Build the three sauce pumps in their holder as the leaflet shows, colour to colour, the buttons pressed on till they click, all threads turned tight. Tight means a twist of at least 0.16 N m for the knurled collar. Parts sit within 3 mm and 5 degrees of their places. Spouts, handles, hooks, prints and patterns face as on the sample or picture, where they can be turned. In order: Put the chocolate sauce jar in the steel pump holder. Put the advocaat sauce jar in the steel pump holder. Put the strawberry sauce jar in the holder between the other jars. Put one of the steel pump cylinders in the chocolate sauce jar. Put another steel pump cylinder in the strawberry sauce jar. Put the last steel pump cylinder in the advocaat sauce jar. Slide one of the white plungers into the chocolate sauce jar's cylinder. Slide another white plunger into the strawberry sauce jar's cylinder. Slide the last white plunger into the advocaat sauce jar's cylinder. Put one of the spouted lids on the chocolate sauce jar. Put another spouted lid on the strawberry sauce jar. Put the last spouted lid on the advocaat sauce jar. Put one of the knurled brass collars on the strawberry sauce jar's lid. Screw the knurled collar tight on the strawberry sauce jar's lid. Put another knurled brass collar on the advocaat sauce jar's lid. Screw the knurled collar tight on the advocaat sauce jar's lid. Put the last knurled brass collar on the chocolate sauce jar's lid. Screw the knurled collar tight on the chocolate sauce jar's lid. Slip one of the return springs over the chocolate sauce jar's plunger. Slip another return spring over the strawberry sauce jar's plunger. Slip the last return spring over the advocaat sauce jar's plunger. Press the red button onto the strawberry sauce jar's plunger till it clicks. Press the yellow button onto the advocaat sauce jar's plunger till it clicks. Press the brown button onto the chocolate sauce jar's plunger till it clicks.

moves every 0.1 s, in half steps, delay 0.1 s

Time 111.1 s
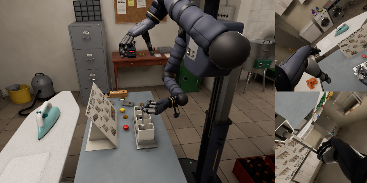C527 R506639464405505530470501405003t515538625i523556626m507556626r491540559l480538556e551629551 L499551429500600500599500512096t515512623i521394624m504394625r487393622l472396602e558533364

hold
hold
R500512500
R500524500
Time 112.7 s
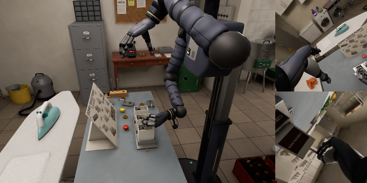C527 R506661464405505530470501405003t514538625i523556626m507556626r491540559l480538556e554630548 L499551429500600500599500512096t515512623i521394624m504394625r487393622l472396602e558533364

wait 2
Rt502512496i499495498m500495498l500499501
Rt501504499i500498499m500498499
Rt500499500i500501500m500501500l500501500
Rt500498500i500502500m500502500l500501499
Rt501497500i500504500m500504500
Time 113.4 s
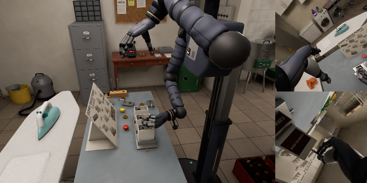C527 R506662464405505530470501405005t513537625i523556625m507556626r491540559l480537556e554630547 L499551429500600500599500512096t515512623i521394624m504394625r487393622l472396602e558533364

Rt501496500i500505500m500504500l501500500
Rt501492499i500507500m500508499r500500503l500500502
Rt501494499m499506499r500500504l500501503
Rr500499503
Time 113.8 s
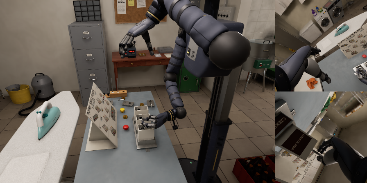C527 R506662464405506530470502405015t514532625i523562625m507562626r491540559l479538556e554630547 L499551428500600500599500512096t515512623i521394624m504394625r487393622l472396602e558533364

Rm499501500r500500502
Rr500500502l500500501
Ri501500500m500499500l500500501
Rr499500502
hold
Rr500500502
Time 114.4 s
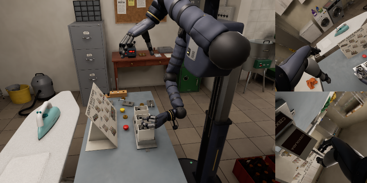C527 R506662464405506530470502405022t515528624i524565625m506565625r490540565l479539559e554630547 L499551429500600500599500512096t515512623i521394624m504394625r487393622l472396602e558533364

hold
R500494500t500501500
R500484500
R498462501
R498440507
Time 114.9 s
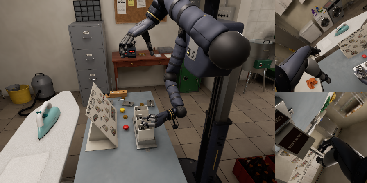C527 R506659464405506530470502405021t515529624i524565625m506565625r490540566l479539560e554630548 L499551428500600500599500512096t515512623i521394624m504394625r487393622l472396602e558533364

R488428536e478492546
R477430567e471484575
R466444592e473478594
R460458604e478472603
